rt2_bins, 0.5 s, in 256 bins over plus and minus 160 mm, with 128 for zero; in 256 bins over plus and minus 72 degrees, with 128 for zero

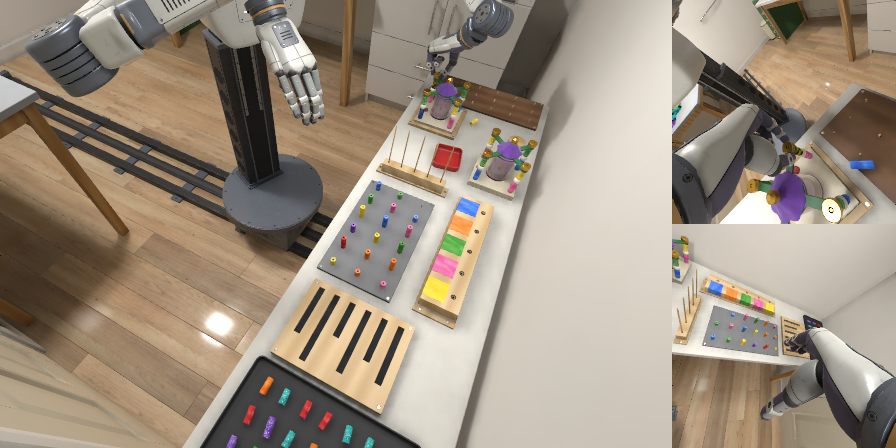R 504 -149 1088, 0 0 -100, 100 0 0, 96, tips 15 -12 123, 21 106 124, 4 106 125, -13 107 122, -28 104 102. L 429 383 917, 0 0 -100, 99 16 0, 6, tips 15 -32 124, 15 -62 126, 6 -44 71, -10 -41 62, -21 -40 56. Base. Camera 1014 -471 1517, -44 38 -81, 61 79 4

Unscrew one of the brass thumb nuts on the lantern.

0 128 128 128 128 128 128 0 128 128 128 128 128 128 128 128 128 128 128 128 128 128 128 128 128 128 127 128 231 255 128 128 127 128 128 128 128 128 125 128 127 126 127 128 126 128 128 128
